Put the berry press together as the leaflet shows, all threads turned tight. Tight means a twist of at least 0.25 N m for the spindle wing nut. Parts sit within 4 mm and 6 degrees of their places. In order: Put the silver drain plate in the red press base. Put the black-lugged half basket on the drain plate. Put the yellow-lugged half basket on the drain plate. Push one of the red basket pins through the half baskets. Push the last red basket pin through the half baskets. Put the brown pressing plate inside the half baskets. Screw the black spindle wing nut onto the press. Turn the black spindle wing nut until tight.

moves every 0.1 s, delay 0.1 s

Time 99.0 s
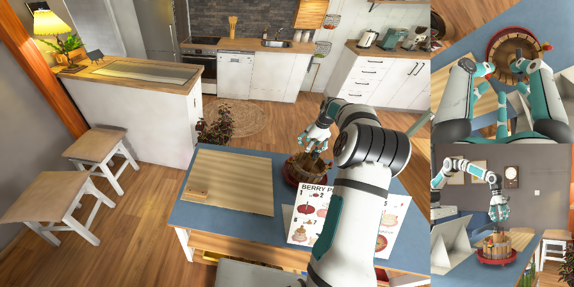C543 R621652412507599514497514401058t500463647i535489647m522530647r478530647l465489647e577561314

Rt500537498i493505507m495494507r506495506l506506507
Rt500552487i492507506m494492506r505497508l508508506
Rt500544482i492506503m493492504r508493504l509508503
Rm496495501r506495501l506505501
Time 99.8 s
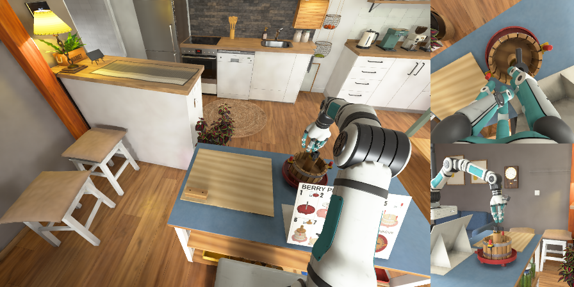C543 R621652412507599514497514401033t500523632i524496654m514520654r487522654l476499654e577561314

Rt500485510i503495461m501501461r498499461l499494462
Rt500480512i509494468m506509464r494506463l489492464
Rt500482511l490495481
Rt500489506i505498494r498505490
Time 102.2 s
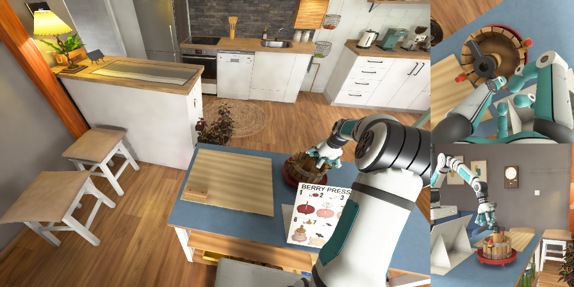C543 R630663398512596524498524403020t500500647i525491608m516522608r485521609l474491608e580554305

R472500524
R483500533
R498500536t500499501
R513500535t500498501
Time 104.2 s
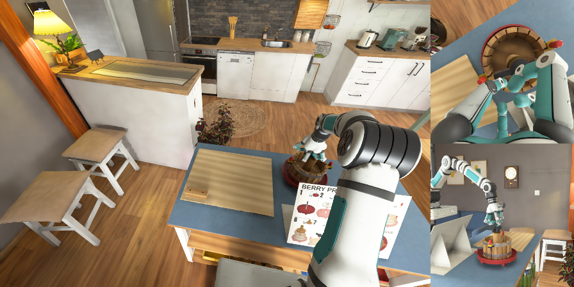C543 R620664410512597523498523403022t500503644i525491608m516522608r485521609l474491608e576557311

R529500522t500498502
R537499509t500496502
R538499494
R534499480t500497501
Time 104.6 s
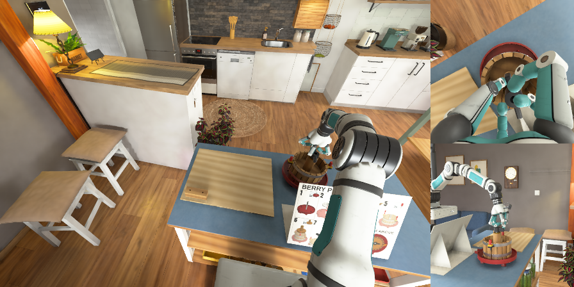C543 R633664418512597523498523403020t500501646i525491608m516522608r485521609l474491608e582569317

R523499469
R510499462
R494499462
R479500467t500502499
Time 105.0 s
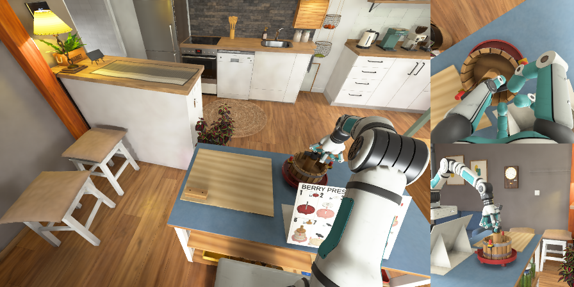C543 R641665405512597523498524403022t500497648i525491608m516522608r485521609l474491608e585564312

R469500478t500503499
R463500491
R462500506t500503499
R467500520t500502499
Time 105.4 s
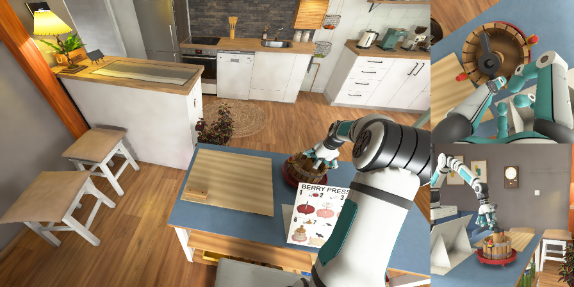C543 R627665398512596524498524403020t500500647i525491608m516522608r485521609l474491608e579554305

R479500530
R493500536
R508499535
R522499529t500498501
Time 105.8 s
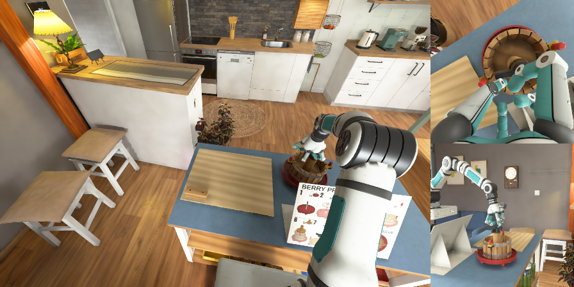C543 R621665412512597523498523403022t500503645i525491608m516522608r485521609l474491608e576559312

R530499518t500497501
R532500506t500497501
R527499497t500497501
R518499494t500498501
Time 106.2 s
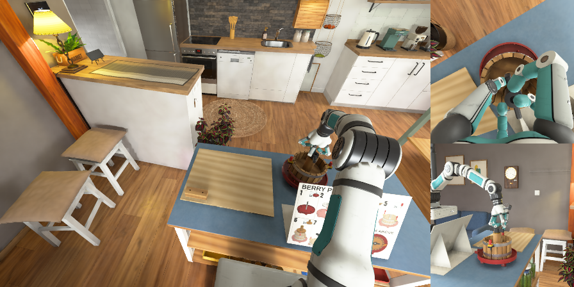C543 R632666418512597523498523403020t500500646i525491608m516522608r485521609l474491608e582569318

R509499494
hold
R501499498
Rt500501500
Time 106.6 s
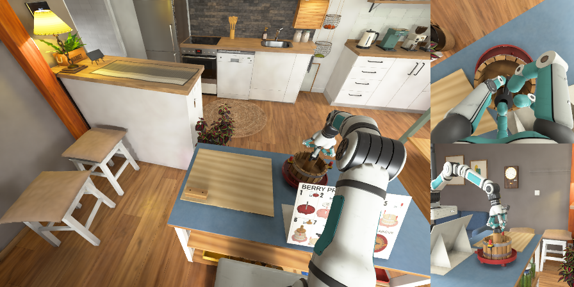C543 R636666417512597523498523403021t500498647i525491608m516522608r485521609l474491608e584570317

hold
hold
R501499498t500502499
R503499497
R504499496
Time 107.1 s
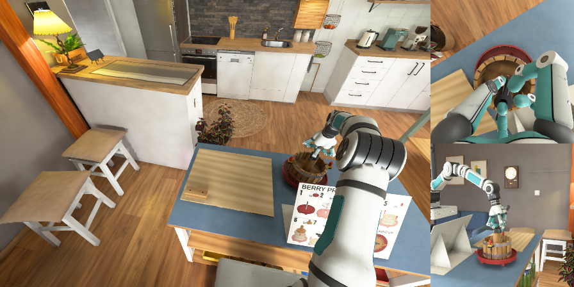C543 R636665417512597523498523403021t500499647i525491608m516522608r485521609l474491608e584570317

R504499495t500502499
R504499495
R504499495
R503499495
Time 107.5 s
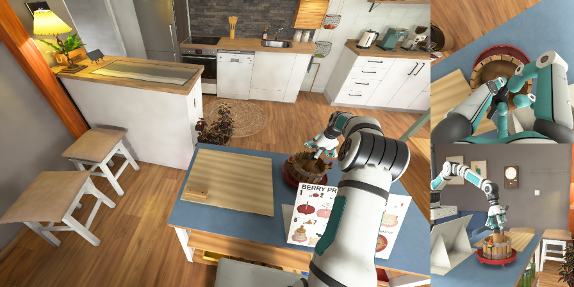C543 R638666415512597523498524403020t500500647i525491608m516522608r485521609l474491608e585569316

R503499495t500501499
R503499494
R503499494
R503499493
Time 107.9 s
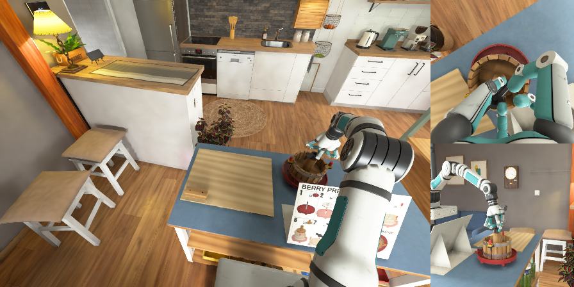C543 R639666413512597523498524403020t500500647i525491608m516522608r485521609l474491608e585568315

R503499493
R502499493
R502499493t500504498
R502500492t500506497
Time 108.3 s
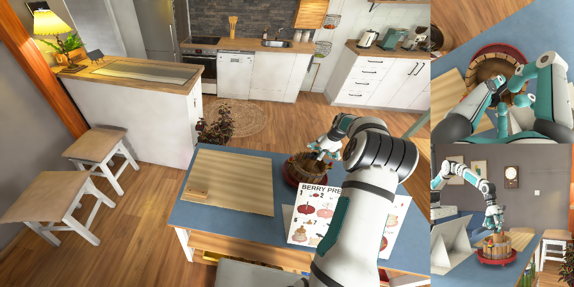C543 R640665411512597523498524403022t500496648i525491608m516522608r485521609l474491608e586567314

R502500492
R501499493
R501499492t500506496
R501500492t500507496
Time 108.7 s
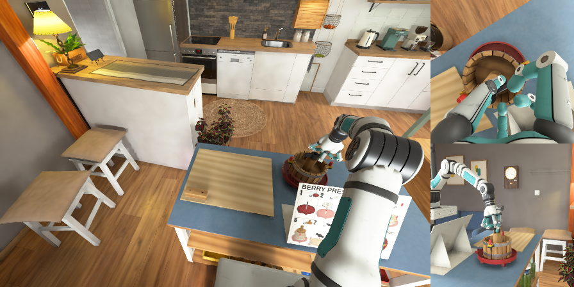C543 R641666409512596523498524403022t500497648i525491608m516522608r485521609l474491608e586566313

R500500492t500509495
R500500491
R500500490t500511494
R499500490
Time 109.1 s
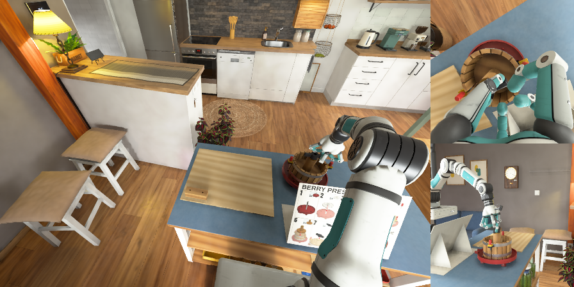C544 R641665407512596524498524403024t500493650i525491608m516522608r485521609l474491608e585564311

R498501490t500514492
R498501489
R500499500500500500500t500520489
Rt500523488
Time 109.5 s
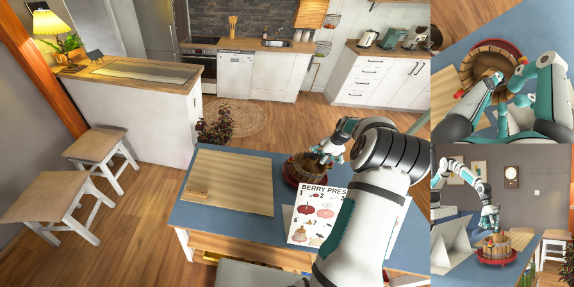C544 R640665405512596524498525403027t500489652i525491608m516522608r485521609l474491608e585562310

R500499499t500522487
Rt500519488
Rt500519488
Rt500520487
R500497496
R500494500t500521486
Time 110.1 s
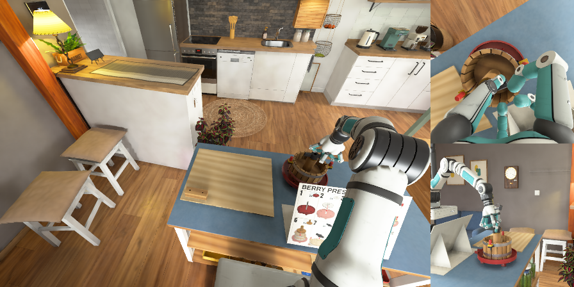C544 R641665407512596525498525403023t500496649i525491608m516522608r485521609l474491608e585563310

R500486502t500521485
R499475499t500520486
R496466492501500499500
R491463483504499497500t500495504
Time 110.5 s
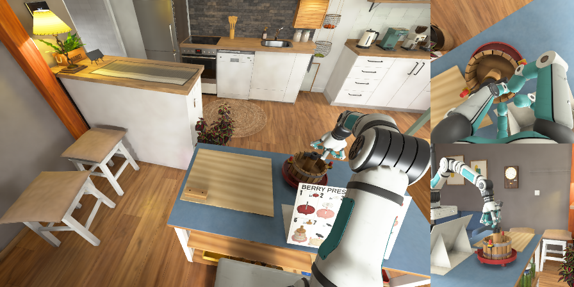C543 R641658407513596524498525403030t500515636i525491608m516522608r485521609l474491608e584562310

R486465476505498495500t500488509
R485467472506498494500t500487509
R486472474506498495500t500490506
R490479480504498497500
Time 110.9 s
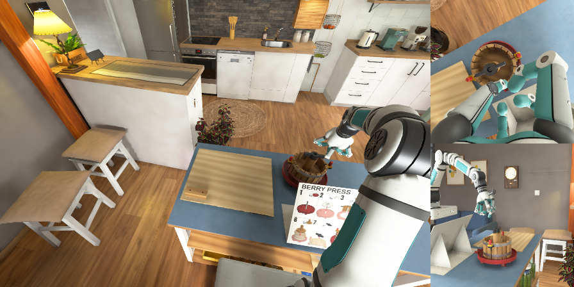C543 R636644398519593533503533406023t500504644i525491608m516522608r485521609l474491608e577548298

R494486487502499498500
R497494494
R499498498
hold
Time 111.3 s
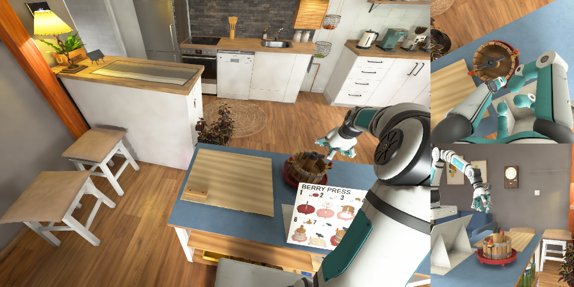C543 R633639394521591536505536407020t500500646i525491608m516522608r485521609l474491608e572542290

hold
Rt500497501i501500502m500500502r499501501l499500502
Rt500479507i507498517m504505517r496506516l494498517
Rt500448510i527492535m516523535r483523535l473492535
Rt500427502i549484535m530542535r469542535l451484535
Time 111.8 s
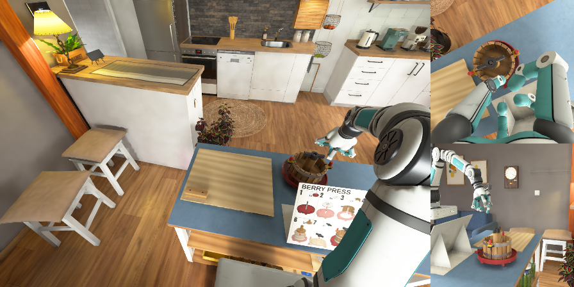C543 R633639394521591536505536407026t500494649i527491613m517523613r484523613l473491613e572542290

Rt500438494i551484519m531544519r468544519l449483519
Ri534489504m521529504r479529504
Rt500482493i515495498m509513498r491513498l485495498
Rt500492497m503504499
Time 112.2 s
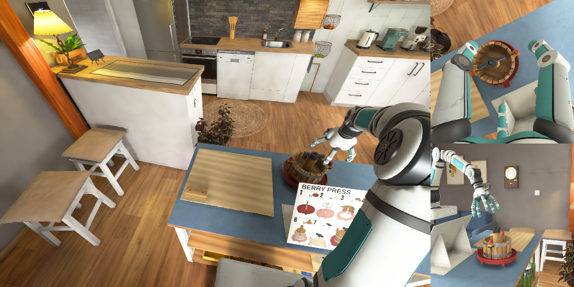C543 R633639394521591536505535407152t500418650i581474648m550569648r450569647l420474648e572542290

hold
hold
hold
hold
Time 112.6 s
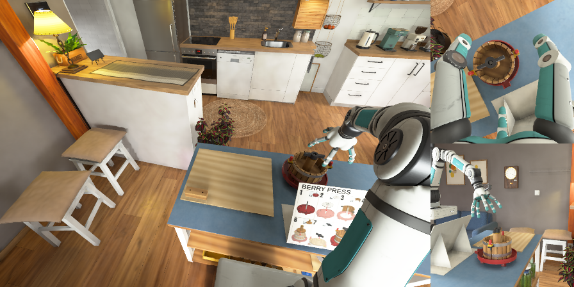C543 R633639394521591536505535407158t500410647i585472646m553573646r447573646l415472647e572542290

hold
hold
hold
hold
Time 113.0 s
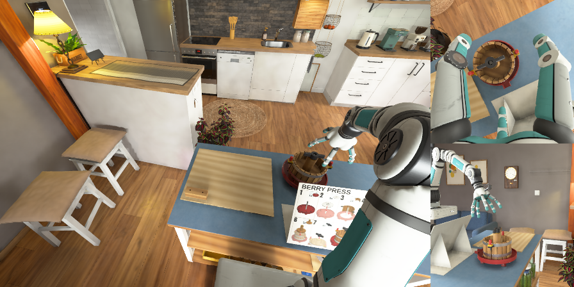C543 R633639394521591536505535407158t500410647i585472646m553573646r447573646l415472647e572542290

hold
hold
hold
hold
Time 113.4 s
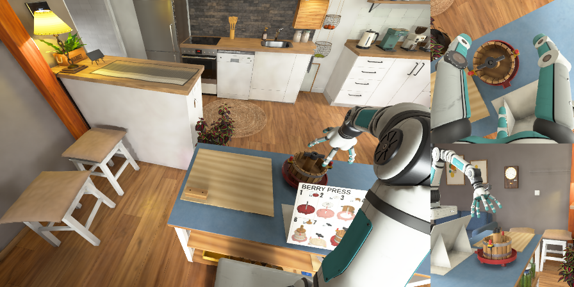C543 R633639394521591536505535407158t500410647i585472646m553573646r447573646l415472647e572542290

done
